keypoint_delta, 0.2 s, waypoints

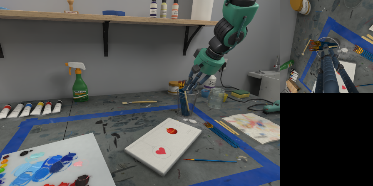R 238 245 719, -23 87 44, 97 25 2, 23. Camera 379, 1 35 94, 100 -2 0

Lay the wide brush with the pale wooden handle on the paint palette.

R502459490500501499500500500
